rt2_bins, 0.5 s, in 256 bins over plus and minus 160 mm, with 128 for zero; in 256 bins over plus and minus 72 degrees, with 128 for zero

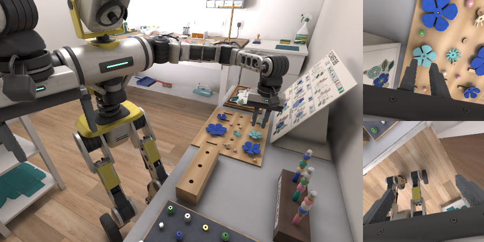R 352 -247 237, 0 0 -100, 0 -100 0, 110. L 487 321 70, 0 0 -100, -92 -40 0, 23. Base. Camera 705 -268 457, -61 57 -56, 68 73 0

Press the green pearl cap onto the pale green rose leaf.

0 128 128 128 128 128 128 0 152 104 113 128 128 116 202 128 128 128
